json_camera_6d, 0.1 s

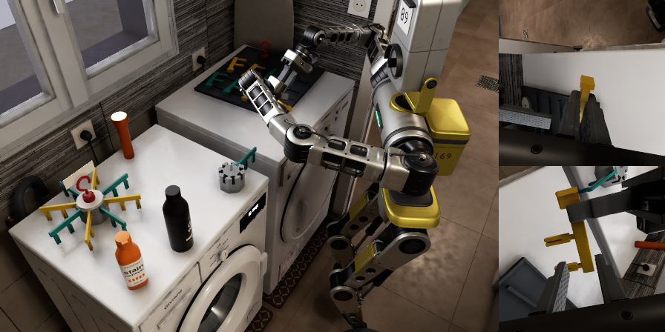R 111 -280 1476, -55 82 17, -55 -20 -81, 33. L 119 -213 1444, 55 21 81, -55 82 15, 7. Base. Camera 1915, 0 -73 -69
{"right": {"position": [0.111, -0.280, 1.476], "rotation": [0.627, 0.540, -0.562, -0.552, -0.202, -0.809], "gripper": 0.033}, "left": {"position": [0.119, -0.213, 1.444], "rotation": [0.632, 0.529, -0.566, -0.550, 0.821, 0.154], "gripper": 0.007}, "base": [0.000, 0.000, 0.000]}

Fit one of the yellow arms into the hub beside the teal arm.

{"right": {"position": [0.118, -0.307, 1.498], "rotation": [0.546, 0.579, -0.606, -0.628, -0.195, -0.753], "gripper": 0.033}, "left": {"position": [0.100, -0.196, 1.435], "rotation": [0.605, 0.547, -0.579, -0.600, 0.791, 0.120], "gripper": 0.000}, "base": [0.000, 0.000, 0.000]}
